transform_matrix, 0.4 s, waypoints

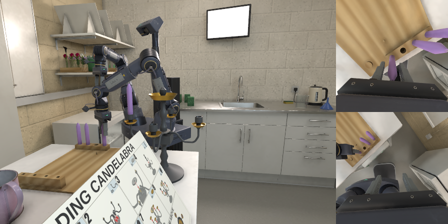R 298 -194 1242, 13 0 -99, -1 -100 0, 60. L 414 48 1007, 0 0 -100, -9 -100 0, 40. Base. Camera 904 1024 1330, -70 -69 -20, -70 72 -1
right matrix: 0.992 -0.014 0.129 0.298 -0.014 -1.000 -0.002 -0.194 0.129 0.000 -0.992 1.242; gripper: 0.060
left matrix: 0.996 -0.088 0.003 0.414 -0.088 -0.996 -0.001 0.048 0.003 0.001 -1.000 1.007; gripper: 0.040
base: 0.000 0.000 0.000

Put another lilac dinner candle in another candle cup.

right matrix: 0.991 -0.014 0.129 0.298 -0.014 -1.000 -0.002 -0.194 0.129 0.000 -0.992 1.242
left gripper: 0.003
